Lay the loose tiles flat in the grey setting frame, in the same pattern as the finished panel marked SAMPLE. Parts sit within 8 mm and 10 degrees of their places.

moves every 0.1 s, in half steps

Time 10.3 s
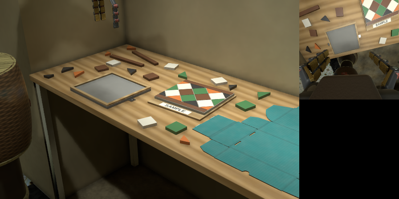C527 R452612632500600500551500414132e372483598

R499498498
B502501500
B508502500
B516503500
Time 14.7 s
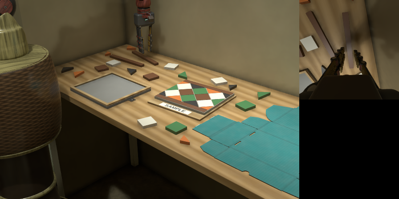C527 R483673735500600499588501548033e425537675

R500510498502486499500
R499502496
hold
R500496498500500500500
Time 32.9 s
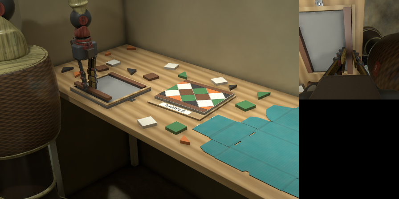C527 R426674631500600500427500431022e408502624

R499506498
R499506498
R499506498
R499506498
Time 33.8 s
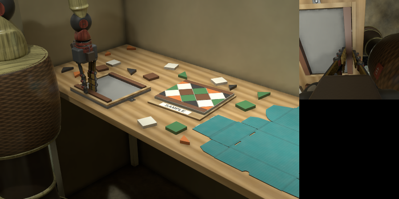C527 R426677631500600500427500432022e410504625

R500498498500500500507
hold
hold
hold
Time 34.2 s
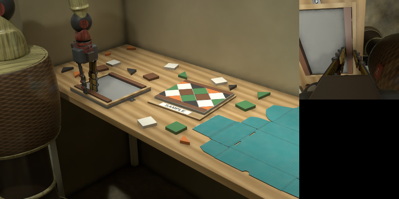C527 R426677631500600500427500432030e410505625

hold
hold
hold
R499488498
R500476500
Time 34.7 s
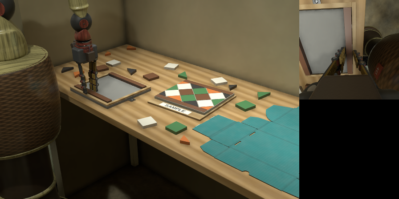C527 R426677630500600500427500432029e410504624

R513462505
R530454512500502500519
R558456524500504500500
R582466535500506500500
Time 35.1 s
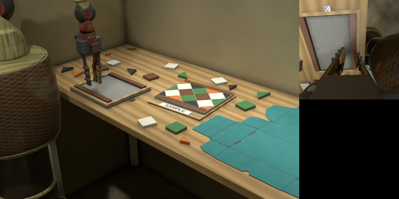C527 R433668633501600500426500433029e405498623

R595476542500510500500
R597484542500516500500
R597490540500518500500
R595494540500520498500
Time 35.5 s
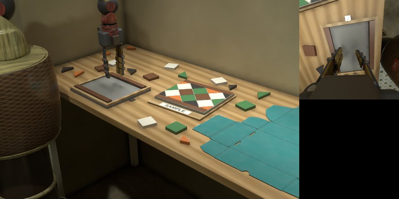C527 R454665643500600499419499441048e412501626

R595494540502520499500
R595496542502520499500
R597496542500520498500
R597496542500520498500
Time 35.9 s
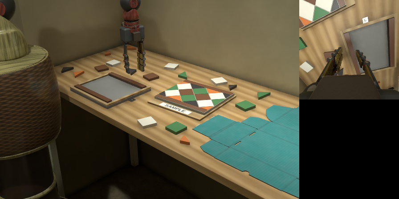C527 R476665652500600499411499454048e422507631

R597496540500520498500
R595496540500518498500
R595498542502518499500
R595502542503520497500
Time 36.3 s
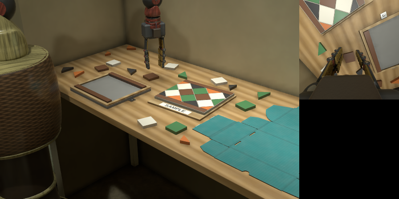C527 R497665661499600499406499467048e432516635

R595506540501520496500
R593510539500520498500
R586520537500520498500
R574532533500520498500
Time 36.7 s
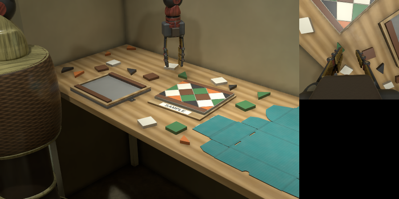C527 R518668670499600499402499482048e443530640

R549538520500518498500
R522536510503516497500
R506524501503512497500
R499510498500508498500
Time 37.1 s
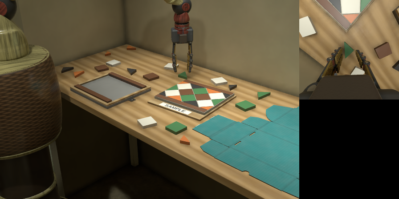C527 R525676673500600500400500494048e448540642

hold
R498500500
hold
R498498500
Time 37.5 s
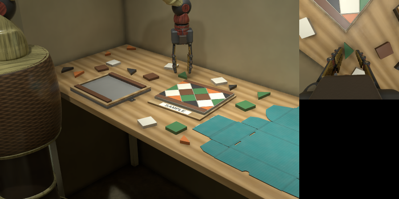C527 R525677673500600500400500496048e448541642

hold
hold
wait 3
R499504498
R497512497
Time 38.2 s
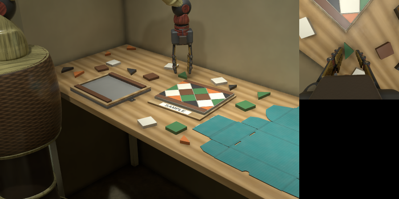C527 R525678673500600500400500496048e449541642

R497512497
R498508500500498498481
R498504500
R496500499500500500500
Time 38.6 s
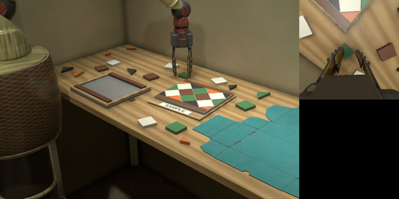C527 R525681673501600500400501495048e449543642

R499498498
hold
hold
R498496500
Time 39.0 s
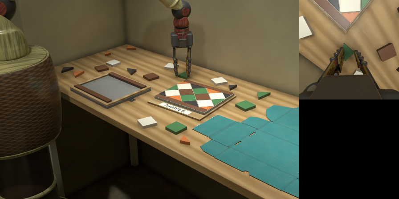C527 R525681673500600500400500495036e449543642

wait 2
R498496500500500500490
hold
R498488500
R496476499
R488460497
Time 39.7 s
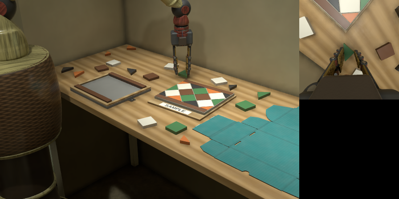C527 R525678673500600500400500495036e449541642

R477446494
R450444492500492500500
R424448490500480500500
R410462488500464500500
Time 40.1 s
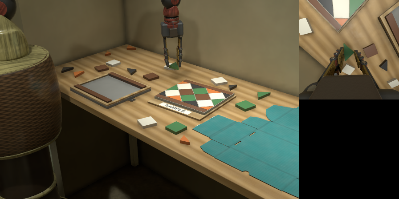C527 R513667671502600500401502485036e441528640

R406474489500448502500
R402486488500440502500
R404490487500436502500
R403494484500436502500
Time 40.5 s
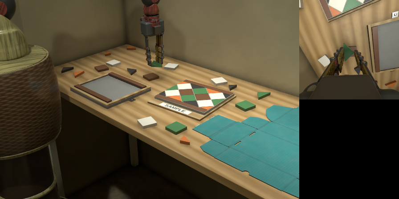C527 R492665669501600500418501442036e430516639

R402496486500436502500
R402496486500436502500
R402496486500436502500
R402498486500438502500
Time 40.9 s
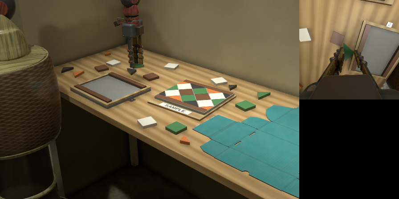C527 R471664666501600501454501411036e419508638

R403498484500438502500
R403500484500436502500
R403500484500436500500
R404502487500436500500e466484506
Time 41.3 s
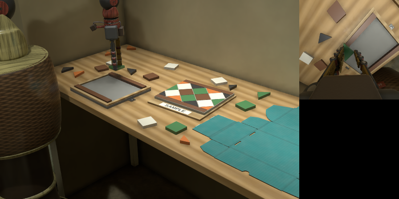C527 R449665664501600501501501400036e409502637

R404506487500436502500e471488509
R413514487500438502500e474496512
R421520487500438502500e480506514
R445524491500438500500e494514517
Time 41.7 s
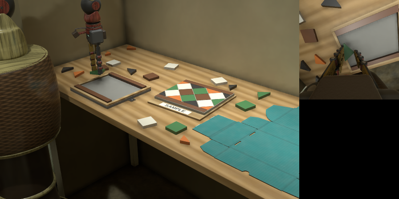C527 R431669662501600500547500412036e402501639

R469526492500444500500e510518519
R487522495500460502500
R497512497500478500500
R500502498
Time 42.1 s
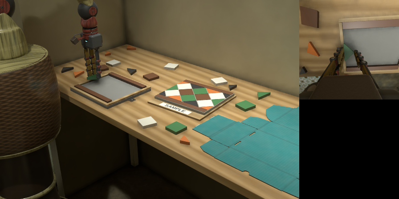C527 R429673661501600500568499427036e404503642

R499496498500498500500
R499496498
hold
hold
hold
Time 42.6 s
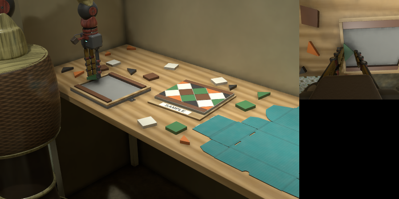C527 R429673661500600500568499427036e404504642

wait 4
R499500496
R499502496502500500500
R501504496
R501506496
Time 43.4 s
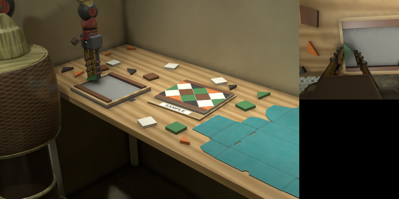C527 R429674661500600500568500427036e405504642

R499508498
R499508498
R500506498
R500506498
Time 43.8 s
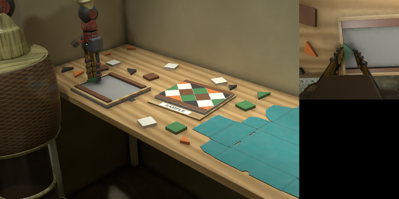C527 R429676661500600500568500427036e406506643

hold
hold
hold
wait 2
R499498498500500500510
